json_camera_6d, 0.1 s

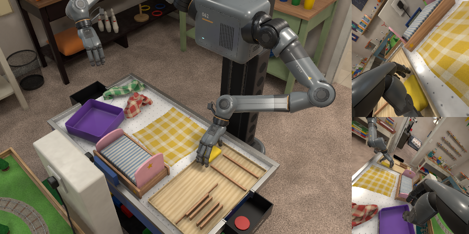R -321 -240 1352, 5 72 69, 41 62 -67, 24, tips 17 26 123, 25 67 125, 6 67 124, -14 67 121. L 145 150 1347, 15 80 58, 71 -50 50, 96, tips 17 17 119, 30 -110 121, 6 -111 122, -18 -111 119. Base. Camera 1070, -4 -72 -69
{"right": {"position": [-0.321, -0.240, 1.352], "rotation": [0.910, -0.318, 0.265, 0.411, 0.617, -0.671], "gripper": 0.024, "thumb": [0.017, 0.026, 0.123], "index": [0.025, 0.067, 0.125], "middle": [0.006, 0.067, 0.124], "ring": [-0.014, 0.067, 0.121]}, "left": {"position": [0.145, 0.150, 1.347], "rotation": [-0.689, -0.337, 0.642, 0.708, -0.502, 0.497], "gripper": 0.096, "thumb": [0.017, 0.017, 0.119], "index": [0.030, -0.110, 0.121], "middle": [0.006, -0.111, 0.122], "ring": [-0.018, -0.111, 0.119]}, "base": [0.000, 0.000, 0.000]}

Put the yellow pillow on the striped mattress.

{"right": {"position": [-0.322, -0.240, 1.352], "rotation": [0.910, -0.318, 0.265, 0.411, 0.617, -0.671], "gripper": 0.024, "thumb": [0.017, 0.026, 0.123], "index": [0.025, 0.066, 0.125], "middle": [0.006, 0.066, 0.124], "ring": [-0.014, 0.067, 0.121]}, "left": {"position": [0.145, 0.150, 1.347], "rotation": [-0.689, -0.337, 0.642, 0.708, -0.502, 0.497], "gripper": 0.092, "thumb": [0.017, 0.008, 0.123], "index": [0.029, -0.097, 0.124], "middle": [0.006, -0.100, 0.124], "ring": [-0.017, -0.100, 0.121]}, "base": [0.000, 0.000, 0.000]}
